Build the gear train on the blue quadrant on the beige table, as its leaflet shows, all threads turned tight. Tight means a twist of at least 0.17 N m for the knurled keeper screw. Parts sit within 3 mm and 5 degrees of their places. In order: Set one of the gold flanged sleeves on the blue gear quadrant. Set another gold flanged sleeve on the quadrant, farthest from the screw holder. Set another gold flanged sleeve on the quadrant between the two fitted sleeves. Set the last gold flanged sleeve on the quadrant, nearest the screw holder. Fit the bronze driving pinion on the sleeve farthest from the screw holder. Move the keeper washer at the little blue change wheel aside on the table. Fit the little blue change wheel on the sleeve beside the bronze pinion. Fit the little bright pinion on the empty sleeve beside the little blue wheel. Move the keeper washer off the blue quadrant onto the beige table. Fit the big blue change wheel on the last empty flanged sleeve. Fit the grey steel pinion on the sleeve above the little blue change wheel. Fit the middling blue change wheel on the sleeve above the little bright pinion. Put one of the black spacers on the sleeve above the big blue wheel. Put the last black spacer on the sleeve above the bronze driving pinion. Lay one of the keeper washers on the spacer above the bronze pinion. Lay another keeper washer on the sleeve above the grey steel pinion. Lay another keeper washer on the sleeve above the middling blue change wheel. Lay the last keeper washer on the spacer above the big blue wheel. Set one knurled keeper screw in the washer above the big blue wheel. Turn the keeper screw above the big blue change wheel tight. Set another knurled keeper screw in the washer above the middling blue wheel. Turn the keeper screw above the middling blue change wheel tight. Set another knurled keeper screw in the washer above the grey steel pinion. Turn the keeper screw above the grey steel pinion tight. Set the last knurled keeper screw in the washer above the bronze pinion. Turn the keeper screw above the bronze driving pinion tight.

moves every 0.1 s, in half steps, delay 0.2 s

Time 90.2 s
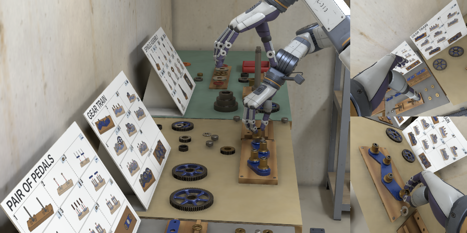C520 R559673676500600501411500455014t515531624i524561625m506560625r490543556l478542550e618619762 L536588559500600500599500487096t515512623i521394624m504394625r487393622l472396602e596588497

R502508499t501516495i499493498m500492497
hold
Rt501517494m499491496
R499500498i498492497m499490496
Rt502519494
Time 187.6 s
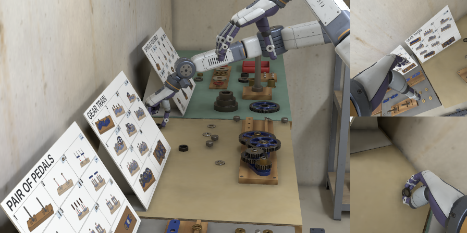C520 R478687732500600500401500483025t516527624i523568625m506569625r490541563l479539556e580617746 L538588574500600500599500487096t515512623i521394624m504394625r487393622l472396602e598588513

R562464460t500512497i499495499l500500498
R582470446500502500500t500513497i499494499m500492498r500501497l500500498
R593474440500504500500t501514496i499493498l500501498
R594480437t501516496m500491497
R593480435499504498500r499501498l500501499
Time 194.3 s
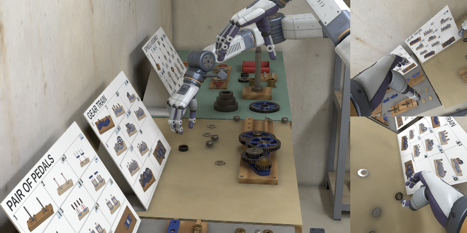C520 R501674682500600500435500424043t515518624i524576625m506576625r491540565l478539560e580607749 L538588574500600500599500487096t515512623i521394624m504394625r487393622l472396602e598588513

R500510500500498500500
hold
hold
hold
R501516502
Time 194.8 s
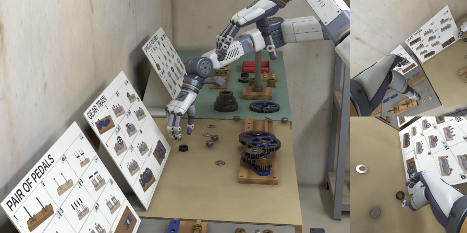C520 R501678682500600500436500423043t515518624i524576625m506576625r491540565l478539560e579611747 L538588574500600500599500487096t515512623i521394624m504394625r487393622l472396602e598588513

R499532503
R501544502e499518492
R500544500e498516490
R500536500
R500526500
R501514502
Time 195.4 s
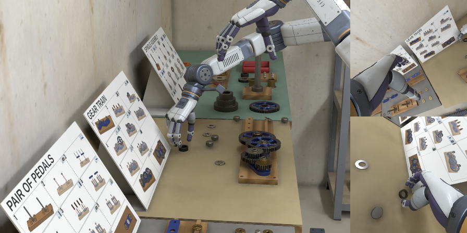C520 R500685682500600500436500423043t515518624i524576625m506576625r491540565l478539560e579614746 L538588574500600500599500487096t515512623i521394624m504394625r487393622l472396602e598588513

hold
R500500500
hold
hold
Rt500512500i500489500m500488500
hold
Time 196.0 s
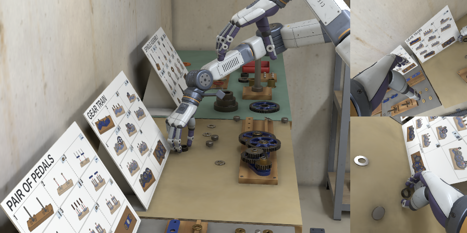C520 R500689682500600501436500423043t515518624i524576625m506576625r491540565l478539560e579616745 L538588574500600500599500487096t515512623i521394624m504394625r487393622l472396602e598588512

Rt500508500i500492500m500492500
Rt501504499i499500500m500499499l500500499
Rt501511497i499498499m500496497r500500498l501500497
Rt502517495i499495498m500493496r500500497
R500492500t501515496i499493498l501501497
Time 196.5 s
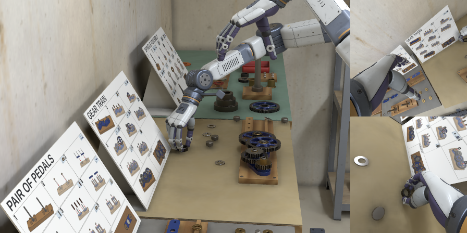C520 R500689682500600501436500423027t515526625i524568625m506568626r491540565l478539559e579616745 L538588574500600500599500487096t515512623i521394624m504394625r487393622l472396602e598588512

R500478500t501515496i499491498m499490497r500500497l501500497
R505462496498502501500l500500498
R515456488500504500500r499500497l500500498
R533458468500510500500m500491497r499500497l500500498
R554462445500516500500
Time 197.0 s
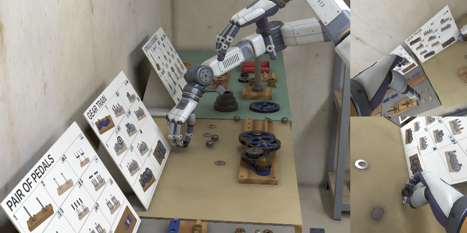C520 R501684682500600500435500424025t515527624i524567625m506567625r491540561l479539555e579614746 L538588574500600500599500487096t515512623i521394624m504394625r487393622l472396602e598588512

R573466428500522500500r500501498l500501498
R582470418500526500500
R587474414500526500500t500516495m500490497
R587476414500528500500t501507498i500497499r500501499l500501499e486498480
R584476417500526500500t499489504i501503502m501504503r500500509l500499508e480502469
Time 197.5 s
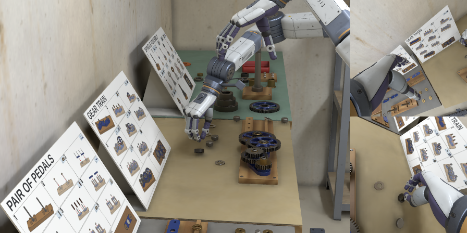C520 R516675667500600500424500435004t516540621i523560623m506559622r490541558l479540552e580606749 L538588574500600500599500487096t515512623i521394624m504394625r487393622l472396602e598588512

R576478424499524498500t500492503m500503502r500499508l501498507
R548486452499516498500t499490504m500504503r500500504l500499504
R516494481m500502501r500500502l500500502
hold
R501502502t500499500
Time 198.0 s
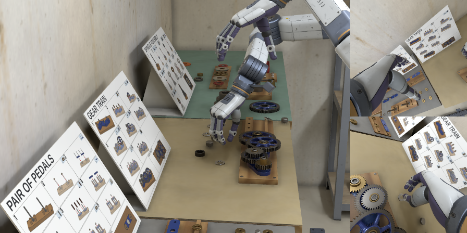C520 R533671650500600501414500450014t515533624i524562625m506562625r490540564l479539558e575607742 L538588573500600500599500487096t515512623i521394624m504394625r487393622l472396602e598588513

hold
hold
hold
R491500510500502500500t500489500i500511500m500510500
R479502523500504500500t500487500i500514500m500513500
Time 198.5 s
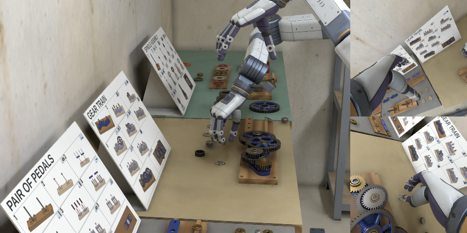C520 R533671650500600500414500450016t515531624i524562625m506563625r490540566l478539560e575607742 L538588574500600500599500487096t515512623i521394624m504394625r487393622l472396602e598588513

R459502543500510500500i500511500
R443504560500514500500
R435508571500516500500
R435514571500516500500e515500524
R442522562500514500500e510500515
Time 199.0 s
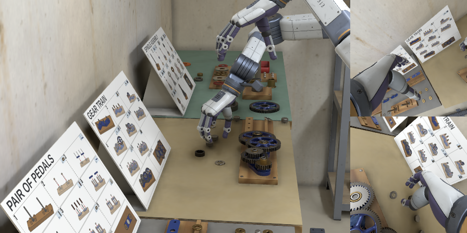C520 R525671659500600500410500456042t515519624i524576625m506576625r490540566l478539560e577607745 L538588574500600500599500487096t515512623i521394624m504394625r487393622l472396602e598588513

R457528544500510500500
R476528526
R490522512
R497512503
R498506501
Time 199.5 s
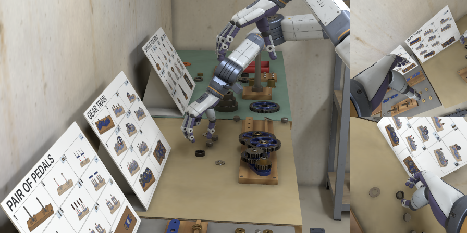C520 R514677671501600500407501464042t515518624i524576625m506576625r490540566l478539560e579608749 L538588574500600500599500487096t515512623i521394624m504394625r487393622l472396602e598588513

hold
hold
hold
R500514500
R500530500
R502544499
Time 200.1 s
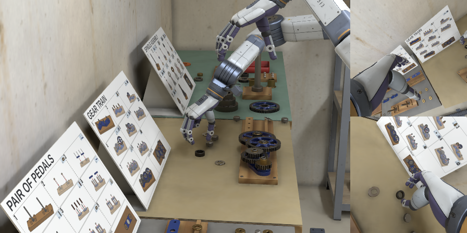C520 R514678671500600500407500464042t515518624i524576625m506576625r490540566l478539560e580609749 L538588574500600500599500487096t515512623i521394624m504394625r487393622l472396602e598588513

R500544500
R500538500
R500526500
R499512498
hold
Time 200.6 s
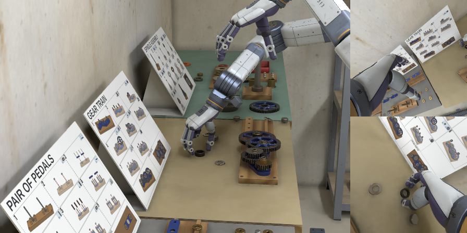C520 R514688671500600500407501464042t515518624i524576625m506576625r490540566l478539560e580614747 L538588574500600500599500487096t515512623i521394624m504394625r487393622l472396602e598588513

R500500500
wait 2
R500500500t500512500i500488500m500488500
hold
Rt500502500i500495500m500495500
Rt501506498m500499498r500500499l500500499
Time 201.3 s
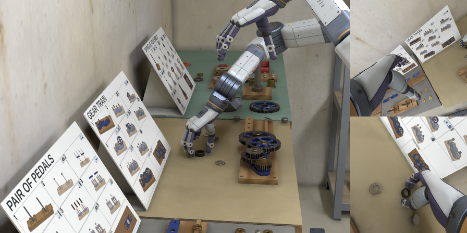C520 R514689671500600500407500464037t515521625i524573625m506573626r490540566l478539560e580616747 L538588574500600500599500487096t515512623i521394624m504394625r487393622l472396602e598588513

Rt501514496i499498498m500497497r500500497l501500497
Rt501518495i499493498m500494497
R500492500t501515496i499492498m500493498r500500497l501501497
R500480500m499492497r500500497
R503466497i499492498m499492498r500500497l500500498e498478505
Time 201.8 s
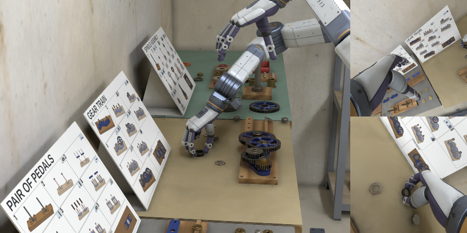C520 R514689671500600500407500464025t515528624i524568625m506569625r490540563l479539557e580616747 L538588574500600500599500487096t515512623i521394624m504394625r487393622l472396602e598588513

R511458489500502500500r500500497l500500498e498478505
R526456473500504500500r500500497l500500498e496482501
R548458450500506500500e489486489
R566462432500508500500r500501498l500501498
R574466425500510500500
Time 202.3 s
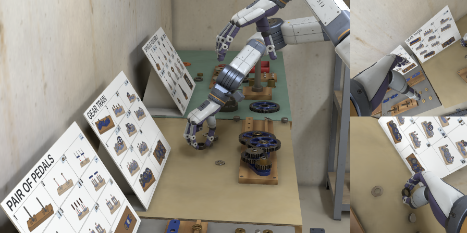C520 R516681669500600500406500465025t515528624i524567625m506568625r490540559l479540554e580612748 L538588574500600500599500487096t515512623i521394624m504394625r487393622l472396602e598588513

R578470424500510500500
R577472422500510500500r499501499l500501499e473502450
R577472422500510500500
R577472422500510500500
R576472423500510500500r500502499
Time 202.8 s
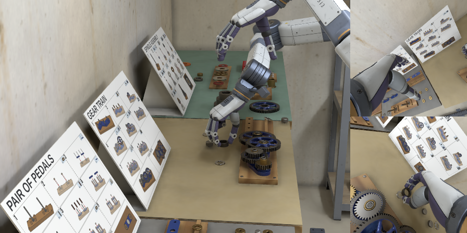C520 R533673652500600500404500472024t515528624i524567625m506568625r490541557l478541552e575612740 L538588574500600500599500487096t515512623i521394624m504394625r487393622l472396602e598588513

R573474426502510499500e474504418
R566476432501508497500e478500419
R557478442499506498500e484500429
R542484459500504500500e490504446
R527492475500504500500e494502466
